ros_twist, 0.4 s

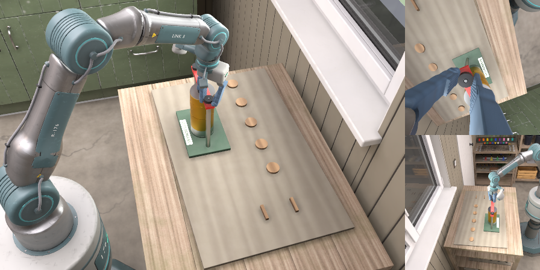R 485 358 254, -5 3 -100, -88 47 6, 27. Base. Camera 439 -571 1182, 3 64 -77, 100 -4 0

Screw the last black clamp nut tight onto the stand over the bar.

twist: {linear: {x: 0.023, y: 0.014, z: 0.000}, angular: {x: 0.02, y: 0.02, z: -2.13}}
gripper: {position: 0.014}
cmd_vel: {linear: {x: 0.000, y: 0.000}, angular: {z: 0.000}}
